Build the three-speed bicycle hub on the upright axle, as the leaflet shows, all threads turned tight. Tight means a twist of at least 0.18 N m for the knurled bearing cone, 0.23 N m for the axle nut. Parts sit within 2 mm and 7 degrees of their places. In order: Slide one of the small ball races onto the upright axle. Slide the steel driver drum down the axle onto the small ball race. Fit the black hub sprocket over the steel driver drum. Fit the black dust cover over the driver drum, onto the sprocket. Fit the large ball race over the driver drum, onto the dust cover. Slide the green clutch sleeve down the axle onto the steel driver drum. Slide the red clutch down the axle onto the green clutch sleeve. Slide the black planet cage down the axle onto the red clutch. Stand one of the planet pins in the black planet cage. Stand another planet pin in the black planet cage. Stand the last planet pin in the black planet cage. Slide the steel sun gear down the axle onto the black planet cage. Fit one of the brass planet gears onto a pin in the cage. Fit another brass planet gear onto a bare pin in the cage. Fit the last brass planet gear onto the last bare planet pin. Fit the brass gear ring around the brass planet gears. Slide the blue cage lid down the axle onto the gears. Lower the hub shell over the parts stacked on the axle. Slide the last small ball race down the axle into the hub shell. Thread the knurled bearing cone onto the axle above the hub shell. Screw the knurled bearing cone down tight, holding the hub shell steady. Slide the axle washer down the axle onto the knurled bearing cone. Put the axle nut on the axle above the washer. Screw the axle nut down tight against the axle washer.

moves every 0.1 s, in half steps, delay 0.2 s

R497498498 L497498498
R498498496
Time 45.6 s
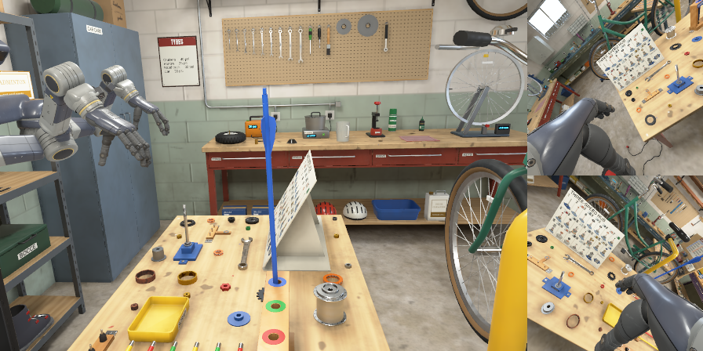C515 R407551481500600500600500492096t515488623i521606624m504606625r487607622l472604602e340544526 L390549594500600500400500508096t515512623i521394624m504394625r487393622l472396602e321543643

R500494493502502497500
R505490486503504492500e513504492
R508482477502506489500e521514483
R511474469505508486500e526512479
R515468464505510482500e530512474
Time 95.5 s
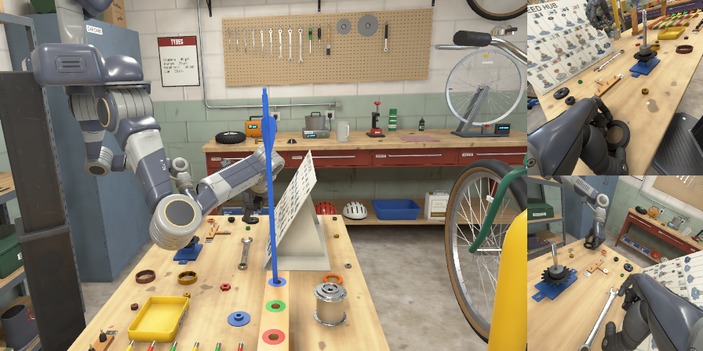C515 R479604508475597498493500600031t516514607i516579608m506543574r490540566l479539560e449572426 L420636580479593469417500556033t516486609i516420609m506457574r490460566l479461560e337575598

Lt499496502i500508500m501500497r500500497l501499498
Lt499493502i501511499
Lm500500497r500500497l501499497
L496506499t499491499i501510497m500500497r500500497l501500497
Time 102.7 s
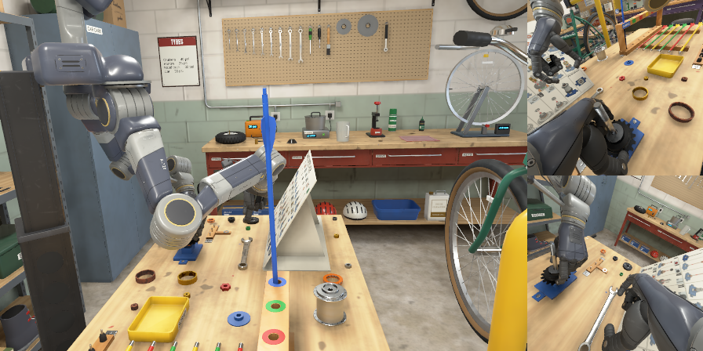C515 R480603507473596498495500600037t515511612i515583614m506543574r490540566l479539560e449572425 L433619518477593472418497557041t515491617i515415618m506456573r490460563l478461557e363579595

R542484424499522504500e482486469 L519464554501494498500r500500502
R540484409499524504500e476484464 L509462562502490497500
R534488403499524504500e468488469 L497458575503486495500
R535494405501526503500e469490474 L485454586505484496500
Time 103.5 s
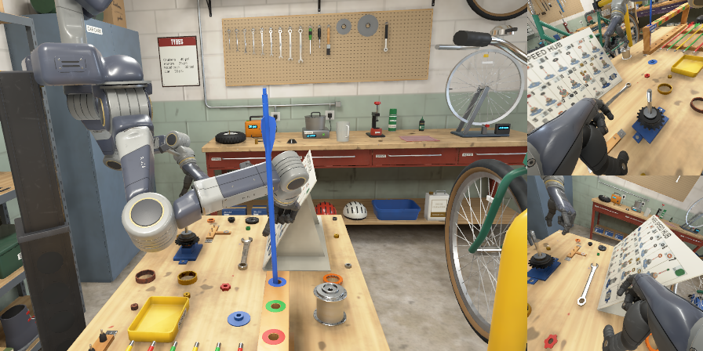C515 R498600474469594510530499595037t515511613i515583614m506543574r490540566l479539560e440568415 L435602547485595472410498543041t515491617i515415618m506456574r490460566l478461560e353572605

R576548469501534503500 L464456589504490498500e439468512
R580554482501534503500 L461456587504490498500e438468509
R580560492502534501500 L459458586503490499500e442472504
R577562501500534500500 L457458585503490499500e450474500
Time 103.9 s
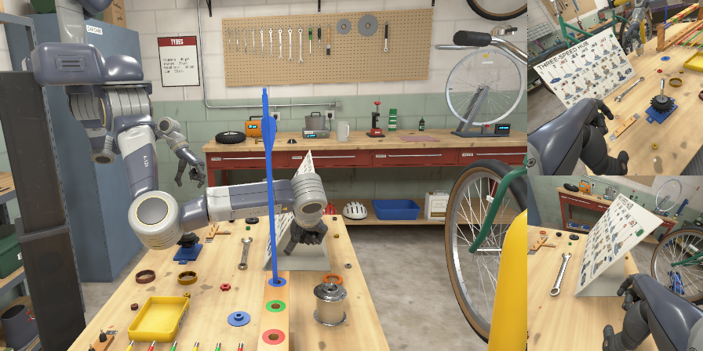C515 R517610464470593520556500583037t515511613i515583614m506543574r490540566l479539560e445567417 L427591569490596474406500533041t515491617i515415618m506456574r490460566l478461560e335565608

R568556507500528500500 L460462577501492498500e456476497
R558546508500524500500 L466468564501494498500
R540532508498518499500 L476478546502494501500
R524520507499510497500 L484486528
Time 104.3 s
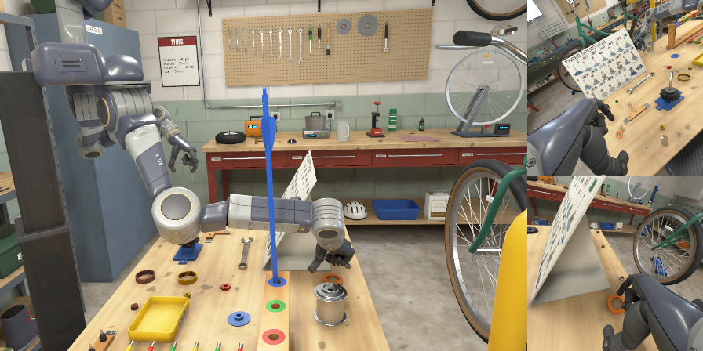C515 R532622465473592527571500570037t515511613i515583614m506543574r490540566l479539560e452567422 L420583584493596474404501527041t515491617i515415618m506456574r490460566l478461560e327561607

R509510504 L489492512
hold
R499498502500502500500 L498500499501500498500
hold
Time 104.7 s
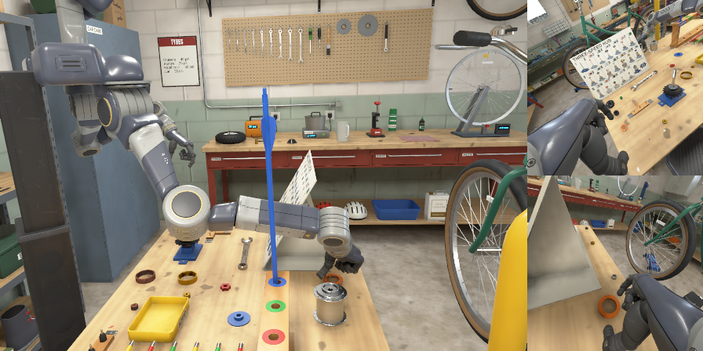C515 R537626466475593528576500565037t515511613i515583614m506543574r490540566l479539560e456568426 L417580590493597475403500525041t515491617i515415618m506456574r490460566l478461560e324558607

hold
hold
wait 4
R499504504
R500510510
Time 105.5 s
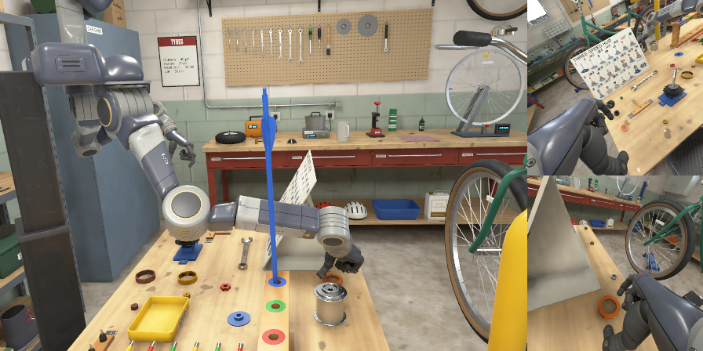C515 R537626466475593529576500565037t515511613i515583614m506543574r490540566l479539560e455568426 L417581590494597475403500525041t515491617i515415618m506456574r490460566l478461560e324559607

R502518518
R503524521
R502524516
R500524507
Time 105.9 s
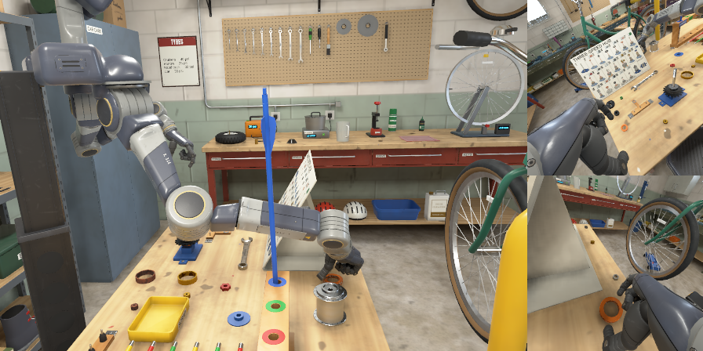C515 R538630469475593529576500565037t515511613i515583614m506543574r490540566l479539560e457569428 L417581590494597475403500525041t515491617i515415618m506456574r490460566l478461560e324559607

R499522502
R497516501t501504495i501496494
R497512501t501505493i501495493
R497510501t501505494
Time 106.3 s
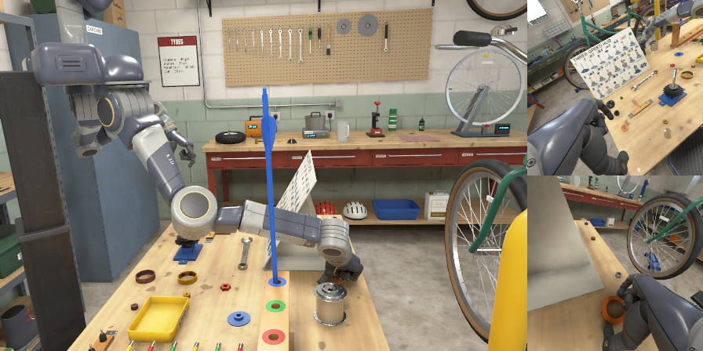C515 R538634470475593529576500565037t515511613i515583614m506543574r490540566l479539560e458569430 L417581590494597475403500525041t515491617i515415618m506456574r490460566l478461560e324559607

R498506499t500504497i500496498
R498504499t500502500i500498500
R498504499t500506500i501493499m500500498r500500498l500500498
R497504501498498499500t500510499i502489498m500500497r500500497
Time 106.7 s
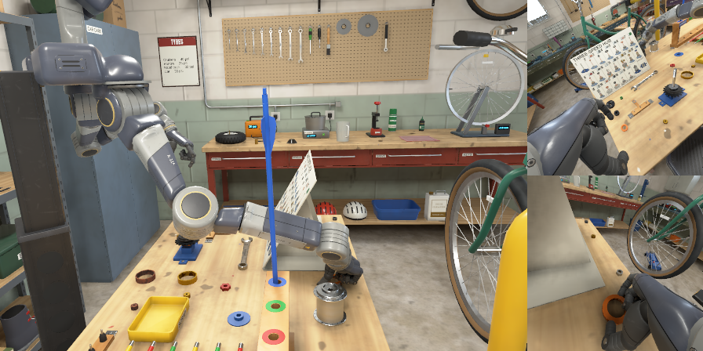C515 R538636470475593529576500565029t517516607i516578607m506543574r490540566l479539560e458570431 L417581590494597475403500525041t515491617i515415618m506456574r490460566l478461560e324559607

Rt500512499i502488497m500500497l501500497
Rt500514497i502488496m500500497r500500497
Rm500500497r500500497l501501497
Rm500500497
R498502499i502487496m500500497r500500497l500500498
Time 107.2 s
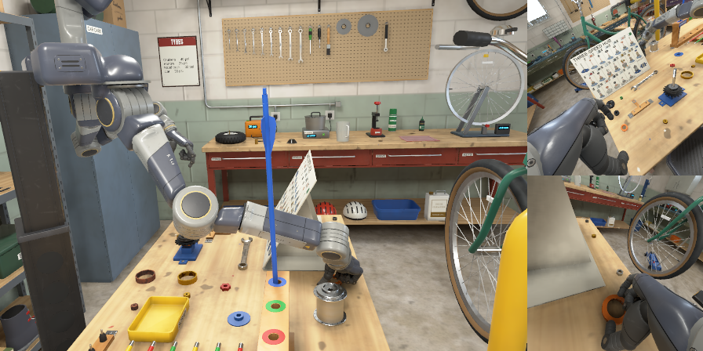C515 R538636470475593528576500565028t517516607i517576607m506543571r490540563l479539557e459570432 L417581590494597475403500525041t515491617i515415618m506456574r490460566l478461560e324559607

R498494499m500500497l500500498
R497482501m500500497r500501497l500500498e496494488
R488472499501496498500
R475464495501490498500m500500497r500501498l500501498
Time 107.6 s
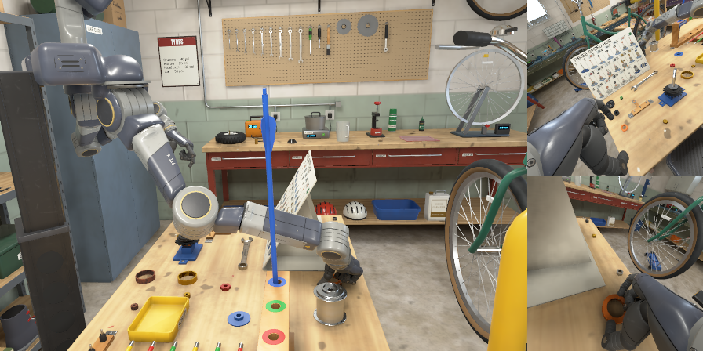C515 R538636470475593528576501565028t517517607i517577608m506543567r490540559l479540554e458569430 L417581590494597475403500525041t515491617i515415618m506456574r490460566l478461560e324559607

R454456493502482501500
R441446491502476501500
R427438490500470500500m500501499r499501499l500501499
R419432488499466502500e464492464
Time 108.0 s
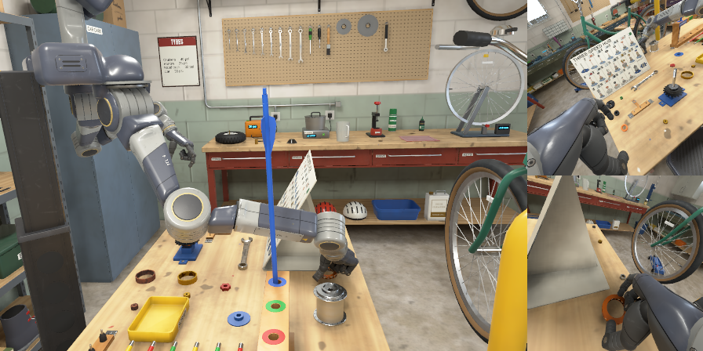C515 R533629470474593526571500571028t516517607i517577608m506543564r490541557l478541552e454569427 L417581590494597475403500525041t515491617i515415618m506456574r490460566l478461560e324559607

R416428492501464503500e469488464
R414428495502464501500e470490470
R411432503502464501500e474490475
R411432510501462503500
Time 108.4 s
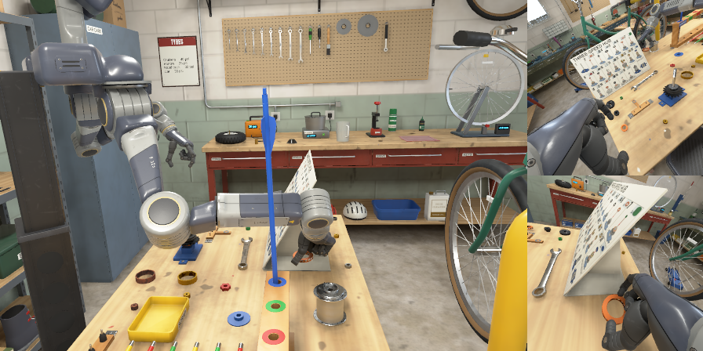C515 R516614467469593519552500586028t516517607i517577608m506544563r490542556l478542551e446569419 L417581590494597475403500525041t515491617i515415618m506456574r490460566l478461560e324559607

R413436521499462502500
R414440531499462502500
R414446545501462503500
R418452558501464503500e512496501
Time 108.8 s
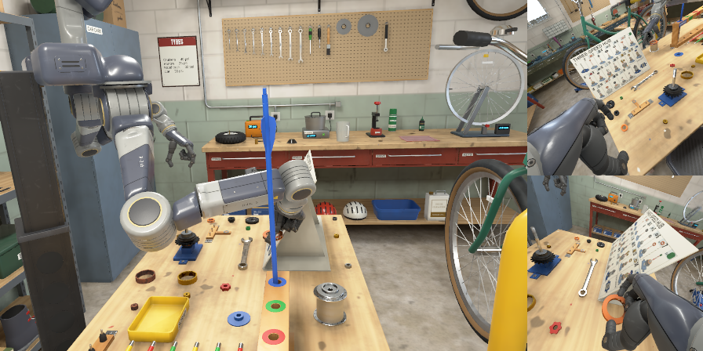C515 R494598470465593508523500597028t516517607i517577608m506544563r490542556l478542551e439567414 L417581590494597475403500525041t515491617i515415618m506456574r490460566l478461560e324559607

R425462572501466503500e523496508
R431472581502468501500e534500518
R433480588502470501500e541504525
R435486589502474501500e547506534
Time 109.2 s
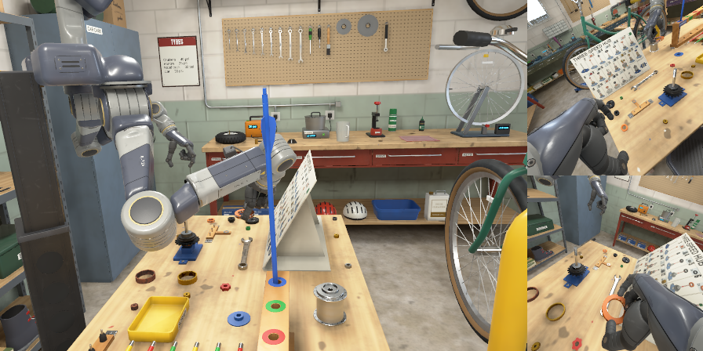C515 R479590481463593499499501600028t516517607i517577608m506544563r490542556l478542551e441567415 L417581590494597475403500525041t515491617i515415618m506456574r490460566l478461560e324558607

R433492588500476500500e546506539
R428498584500476500500
R425504579502476501500
R422512573502478501500
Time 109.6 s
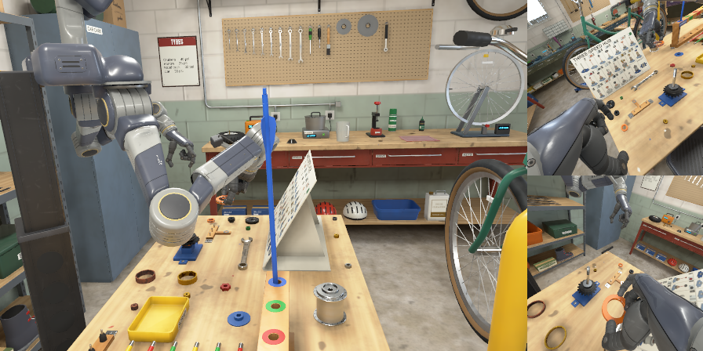C515 R465587501464593491478501598028t516517607i517577608m506544563r490542556l478542551e451568422 L417581590494597475403500525041t515491617i515415618m506456574r490460566l478461560e324559607

R425518561502482501500e521514543
R434522544502486501500e513512535
R451518530501490498500
R470512516501494498500
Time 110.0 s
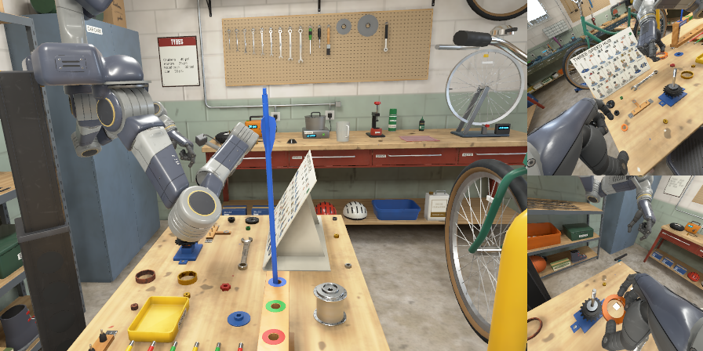C515 R446590518465593484460501592028t516517607i517577608m506544563r490542556l478542551e459571434 L417581590494597475403500525041t515491617i515415618m506456574r490460566l478461560e324559607

R485506504
R496502499
hold
hold
